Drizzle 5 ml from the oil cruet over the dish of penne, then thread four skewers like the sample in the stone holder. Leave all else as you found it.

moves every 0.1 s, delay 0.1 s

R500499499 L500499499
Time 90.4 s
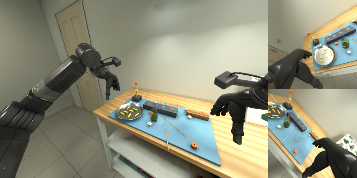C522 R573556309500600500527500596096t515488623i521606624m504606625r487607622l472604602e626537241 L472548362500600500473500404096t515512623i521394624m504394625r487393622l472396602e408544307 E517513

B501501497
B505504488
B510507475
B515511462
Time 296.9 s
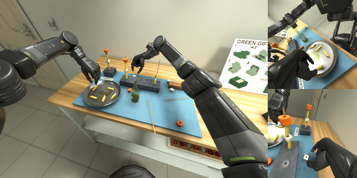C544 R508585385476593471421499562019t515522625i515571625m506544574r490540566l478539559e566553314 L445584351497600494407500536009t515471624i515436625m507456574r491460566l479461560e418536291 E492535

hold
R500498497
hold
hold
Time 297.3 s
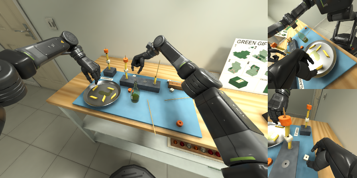C544 R507585385476593471421499562019t515522625i515571625m506544574r490540566l478539559e566553314 L445584351497600494407500536009t515471624i515436625m507456574r491460566l479461560e418536291 E492535

hold
R499509495t500502500
R497519492500500499500t500511498i501491499m500500499r500500499l501500499
R496523492t500502500i500499500m500500501r500501500l501500500
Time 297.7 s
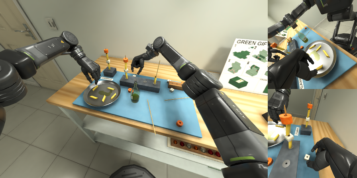C544 R507587384477593471421500562018t515524625i515571625m506544574r490540566l478539559e567554314 L445584351497600494407500536009t515471624i515436625m507456574r491460566l479461560e419536291 E492535

R495519493t500508498i501493498m499500500
R497510494t500496501i500502501m500500501r500500501l500500501
hold
Ri499503501
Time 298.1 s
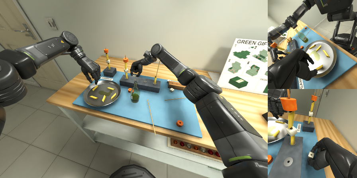C544 R506594382477593471421500562011t515528624i516566625m506543574r490540566l479539560e570560313 L445584351497600494407500536009t515471624i515436625m507456574r491460566l479461560e418536291 E492535

R500499499
hold
hold
Rt500507500i500495500
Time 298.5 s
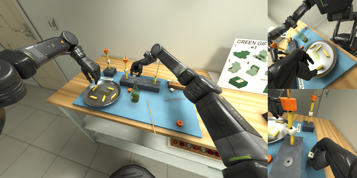C544 R506594382477593471421500562015t515525625i515568625m506543574r490540566l479539560e570560314 L445584351497600494407500536009t515471624i515436625m507456574r491460566l479461560e418536291 E492535

hold
Rt499507500i500495500
Rt500506500i501495500
Rt500502499i500497499
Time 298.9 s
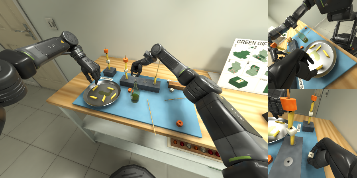C544 R506594382477593471421500562007t515531625i515564626m506543574r490540566l479539560e570560314 L445584351497600494407500536009t515471624i515436625m507456574r491460566l479461560e418536291 E492535

Rt500504499i500496499m500500498r500500498l500500498
R500496498t500503498m500500497r500500497
R500490498t501506498i501495499m500500497l500500497
R500483499m500500497r500501498l500501498
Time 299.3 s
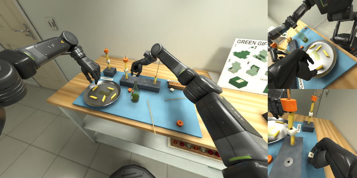C544 R506593382477593471421500562007t515532624i515563626m507544572r490540564l479539558e570560313 L445584351497600494407500536009t515471624i515436625m507456574r491460566l479461560e418536291 E492535

R500481499
R500484498
hold
hold
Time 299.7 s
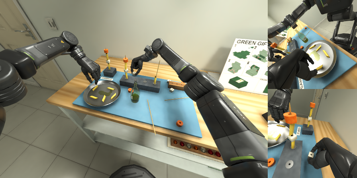C544 R506587382477593471421500562006t516532624i516563626m507544570r491541563l478540556e570557314 L445584351497600494407500536009t515471624i515436625m507456574r491460566l479461560e418536291 E492535

Rt500505499m500500499r499500499
hold
R501497498
R505489494500501500500
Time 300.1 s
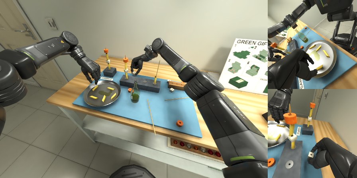C544 R506587382477593471421500562006t515532624i516563626m507544569r490541562l478540556e570556314 L445584351497600494407500536009t515471624i515436625m507456574r491460566l479461560e418536291 E492535

R510478490500502501500
R515467486501503501500e526489495
R518459483501503502500e529485494
R520454481501503502500
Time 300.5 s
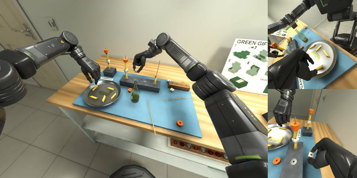C544 R510577378476593472423499564006t515532624i516563626m507544569r490541562l478540556e577554313 L445584351497600494407500536009t515471624i515436625m507456574r491460566l479461560e418536291 E492535

R522453480501504502500
R523453479501504501500
R524456477500503501500
R526459475500502501500
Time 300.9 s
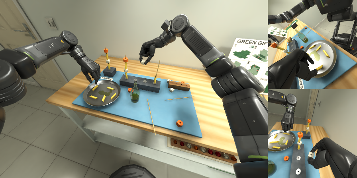C544 R519558370472593475427496568006t515532624i516563626m507544569r490541562l478540556e590548309 L445584351497600494407500536009t515471624i515436625m507456574r491460566l479461560e418536291 E492535

R529463473501502501500e527487485
R530466472501502501500
R528472474500502501500
R521486480
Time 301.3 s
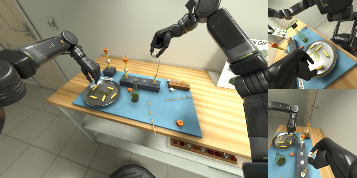C544 R531543360470593478430494571006t515532624i516563626m507544569r490541562l478540556e602542302 L445584351497600494407500536009t515471624i515436625m507456574r491460566l479461560e418536291 E492535

R513501488
R505505494500500500500
hold
R499499498
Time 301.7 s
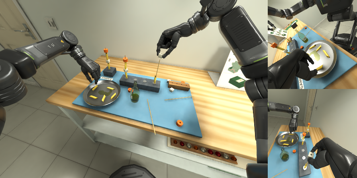C544 R536543355469592478430494571006t515532624i516563626m507544569r490541562l478540556e608543298 L445584351497600494407500536009t515471624i515436625m507456574r491460566l479461560e418536291 E492535

hold
hold
R499504499499500499500
R498508500
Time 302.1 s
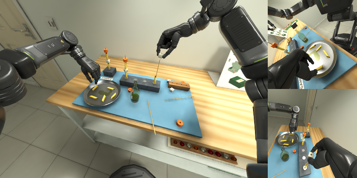C544 R536543355469592478430494571006t515532624i516563626m507544569r490541562l478540556e608543298 L445584351497600494407500536009t515471624i515436625m507456574r491460566l479461560e418536291 E492535

R498511500
R499511499500500499500
R500517498
R500523498
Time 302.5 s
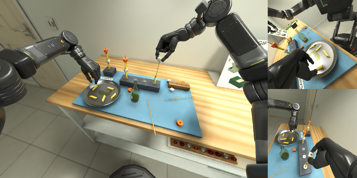C544 R536548355470593477430496571006t515532624i516563626m507544569r490541562l478540556e608545298 L445584351497600494407500536009t515471624i515436625m507456574r491460566l479461560e418536291 E492535

R500527499
R499528499e507511495
R499529499
R499528498
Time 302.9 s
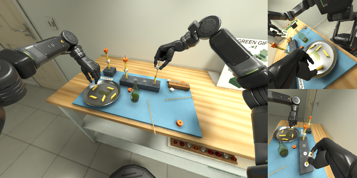C544 R536560355470593477430496571006t515532624i516563626m507544569r490541562l478540556e611550296 L445584351497600494407500536009t515471624i515436625m507456574r491460566l479461560e418536291 E492535

R500526498
R500520499
R499512499
hold
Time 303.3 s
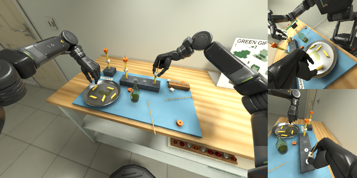C544 R536570355470593477430496571006t515532624i516563626m507544569r490541562l478540556e614555294 L445584351497600494407500536009t515471624i515436625m507456574r491460566l479461560e418536291 E492535

hold
hold
hold
hold
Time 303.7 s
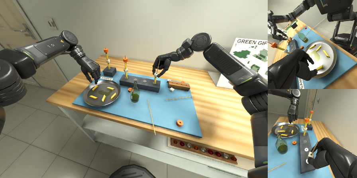C544 R536571355470593477430496571006t515532624i516563626m507544569r490541562l478540556e614556294 L445584351497600494407500536009t515471624i515436625m507456574r491460566l479461560e418536291 E492535

R499498500
hold
hold
hold
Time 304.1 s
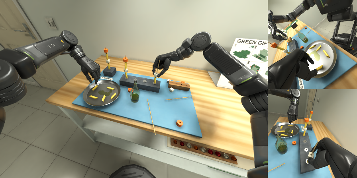C544 R536570356470593477430496571006t515532624i516563626m507544569r490541562l478540556e614556294 L445584351497600494407500536009t515471624i515436625m507456574r491460566l479461560e418536291 E492535

Rt501504499 L499497498501498497500t500499500i500501500
R500497499t500502500i500498500 L498494498503494494500
Rt500499500i500501500 L497492498505490491500
R500495499 L497490497505488489500
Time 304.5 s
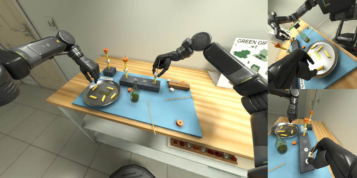C544 R536570356470593477430496571007t515531625i515563626m507544569r490541562l478540556e613556294 L445582351503600497405504531008t515470624i515437625m507456574r491460566l479461560e415535289 E492535

R501492500t500498500i500502500 L497490496505487488500
R505487502t500498500i500502500 L498489497506487487500
R514484506t500496500i500504500 L498489497506486487500
R524485509500499500500t500493500i500506500m500500502r500500502l500500501 L498490497506486487500
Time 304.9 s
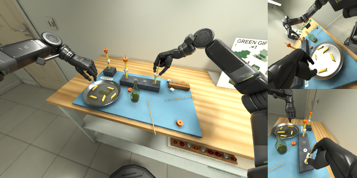C544 R538567357470593477430496571010t515529625i516565626m507544569r490541562l478540556e613555294 L445578351520598507403519514008t515470624i515437625m507456574r491460566l479461560e401535281 E492535

R537498510500498499500l500500502 L498490497505486488500
R546514511499497499500m500500502e507502493 L498491497504485488500
R551522511499497499500m500500502r500500502 L499492498504485488500
R551523511499497499500m500500503 L499493497503485488500
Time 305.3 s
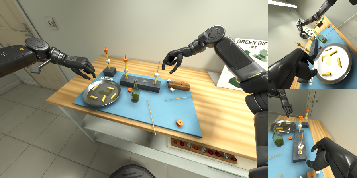C544 R554568362472593475428497569019t515523625i516571626m507544571r490541564l478540558e615554293 L445575351533592519406535495008t515470624i515437625m507456574r491460566l479461560e389537270 E492535

R551523511499496499500l501499501 L498493497502485488500
R550522510499496499500r500500501 L498494498501484488500
R547521510500497499500 L499495498501484488500
R544520509500497498500l500500501 L499495497500485489500
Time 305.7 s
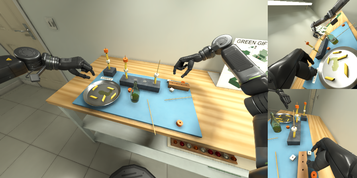C544 R576578367474592472425498566019t515523625i516571626m507544574r490541566l479539559e615556293 L445572351543585530417550476008t515470624i515437625m507456574r491460566l479461560e381541261 E492535

R536516507 L499495497499485489500
R526510505500498499500 L499496498498484489500
R513505502500499499500 L499497498497484489500
R504501500 L499498497497484489500
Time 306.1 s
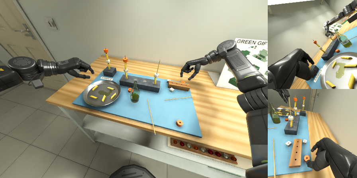C544 R589585370475593471423499563019t515523625i516571626m507544574r490541566l478539560e611556296 L445570351548579539434562457008t515470624i515437625m507456574r491460566l479461560e376543253 E492535

L499498497496484489500
L499498498496484490500
L500498499495484491500
L500499498495484491500
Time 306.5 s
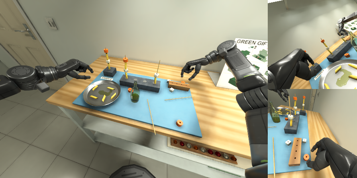C544 R590585370476593471423500563019t515523625i516571626m507544574r490541566l478539560e611556297 L445570351550574546455567441008t515470624i515437625m507456574r491460566l479461560e373544247 E492535

L501499498494484491500
L501499498494483492500
L500498499494483493500
L500499498493484493500
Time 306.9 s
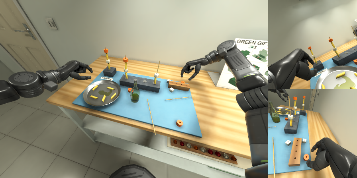C544 R590585370476593471423500563019t515523625i516571626m507544574r490541566l478539560e611556297 L445570350547572552480566427008t515470624i515437625m507456574r491460566l479461560e373539245 E492535

L500500498492484493500e507482505
L500500499492484494500
L500501499491484494500e506491508
L500501499491484494500e505497509
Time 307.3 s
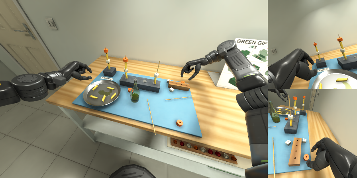C544 R590585370476593471423500563019t515523625i516571626m507544574r490541566l478539560e611556297 L445570350542573554505558418008t515470624i515437625m507456574r491460566l479461560e376531246 E492535

L500502498491484495500e505501511
L500502499490484496500
L501501499490484496500
L501502499490483497500
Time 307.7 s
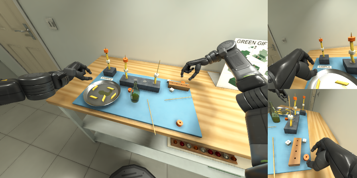C544 R590585370476593471423500563019t515523625i516571626m507544574r490541566l478539560e611556297 L445571350535578552528545415008t515470624i515437625m507456574r491460566l479461560e378529250 E492535

L501503499490483497500
L501503500489484498500
L500503500489484499500
L500503500489484499500
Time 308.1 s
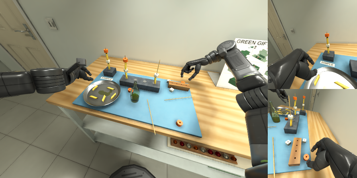C544 R590585370476593471423500563019t515523625i516571626m507544574r490541566l478539560e611556297 L445574350526584547550530419008t515470624i515437625m507456574r491460566l479461560e384523257 E492535

L501505499489484500500
L501505500488485501500
L501506500488485501500
L500506500488485501500
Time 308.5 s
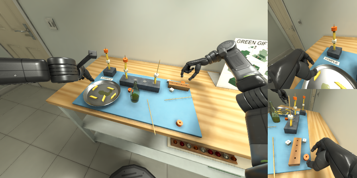C544 R590585370476593471423500563019t515523625i516571626m507544574r490541566l478539560e611556297 L445576350517591538567517428008t515470624i515437625m507456574r491460566l479461560e392518265 E492535

L500507500488485502500e526493520
L500506501487485502500e527493519
L500507501487485502500e527496519
L500507501488486502500
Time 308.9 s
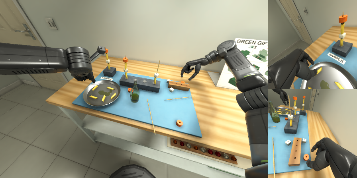C544 R590585370476593471423500563019t515523625i516571626m507544574r490541566l478539560e611556297 L445579350508597523581507442008t515470624i515437625m507456574r491460566l479461560e402515272 E492535

L499507501488486503500
L499506500489487502500
L500505500491490501500
L500503500494493501500
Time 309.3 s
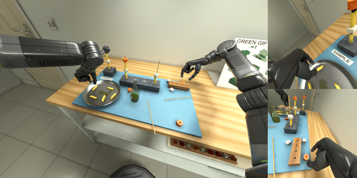C544 R590585370476593471423500563019t515523625i516571626m507544574r490541566l478539560e611556296 L445583350502600507591501459008t515470624i515437625m507456574r491460566l479461560e412515280 E492535

L499501499497496501500
hold
L499499499
hold
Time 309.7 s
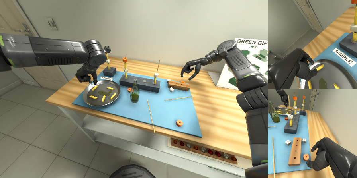C544 R590585370476593471423500563019t515523625i516571626m507544574r490541566l478539560e611556296 L445584350501600503593500463008t515470624i515437625m507456574r491460566l479461560e415516282 E492535

hold
L499510500
L499521501
L499525500
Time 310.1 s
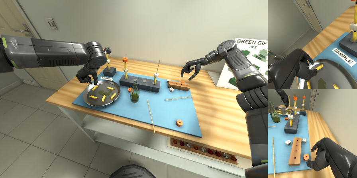C544 R590585370476593471423500563019t515523625i516571626m507544574r490541566l478539560e611556297 L444587350501600503593500463008t515470624i515437625m507456574r491460566l479461560e415517283 E492535

L500520500e504508506
L499512499
hold
hold
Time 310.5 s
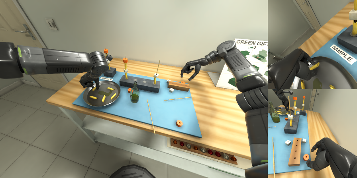C544 R590585371476593471423500563019t515523625i516571626m507544574r490541566l478539560e610556297 L445594351501600504593501463008t515470624i515437625m507456574r491460566l479461560e416521285 E492535

hold
Lt500498500i500502500
Lt500496500i501504500
Li501505500
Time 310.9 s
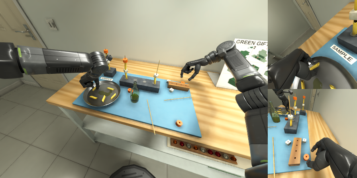C544 R590585371476593471423500563019t515523625i516571626m507544574r490541566l478539560e610556297 L444594351501600504593500463007t515469624i515437625m507456574r491460566l479461560e415521285 E492535

Lt500495500i501505500
Lt500496500i501506500
Lt500496500i501506500
Lt499500500i500505499
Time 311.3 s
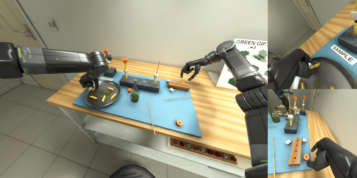C544 R590585371476593471423500563019t515523625i516571626m507544574r490541566l478539560e610556297 L444594351501600504593501463001t515464625i516440626m507456574r491460566l479461560e416521285 E492535

Lt500499499i500504498m500500499r499500499l500500499
hold
Li500502499m500500498r500500498
L500500498
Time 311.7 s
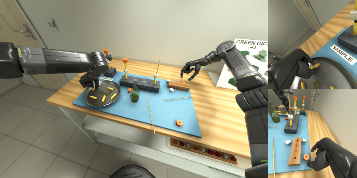C544 R590585371476593471423500563019t515523625i516571626m507544574r490541566l478539560e610556297 L444594351501600504593501463001t515465624i516442625m507456573r490460565l478461559e416521285 E492535

L500494498
L500486499
L499478499
L499477498
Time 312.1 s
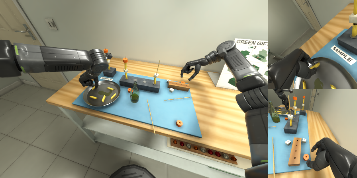C544 R590585370476593471423500563019t515523625i516571626m507544574r490541566l478539560e610556297 L445590351501600503593500463001t515465624i516442626m507456572r490460564l478461559e415520284 E492535

L499485498
hold
hold
hold
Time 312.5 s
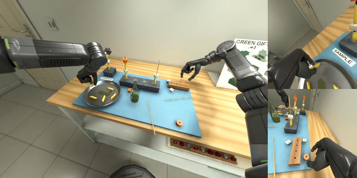C544 R590585371476593471423500563019t515523625i516571626m507544574r490541566l478539560e610556297 L445586351501600503593500463001t515465624i516442626m507456572r490460564l478461559e415518283 E492535

hold
L503497496502502496500
L507496494504504493500
L510494491507506489500
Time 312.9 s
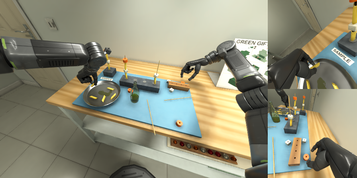C544 R590585370476593471423500563019t515523625i516571626m507544574r490541566l478539560e610556297 L446585350505600505592498461001t515465624i516442626m507456572r490460564l478461559e414518282 E492535

L512493489508508487500e476498484
L514492488509509485500e475498482
L516493488510509484500e476503484
L516493488510509484500
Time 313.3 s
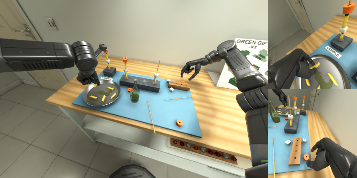C544 R590585370476593471423500563019t515523625i516571626m507544574r490541566l478539560e611556297 L452582346524596515586486450001t515465624i516442626m507456572r490460564l478461559e405516276 E492535

L515493488509509485500
L515493488509509485500
L516493488510509484500
L517492488510509484500
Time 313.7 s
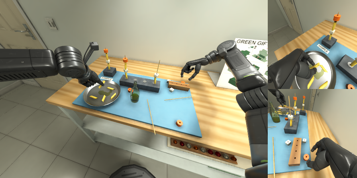C544 R590585370476593471423500563019t515523625i516571626m507544574r490541566l478539560e611556297 L460579342546585523574477437001t515465624i516442626m507456572r490460564l478461559e395520269 E492535

L517490489510509485500
L520488490512508486500
L522485490513507487500e489509492
L525482490514507487500
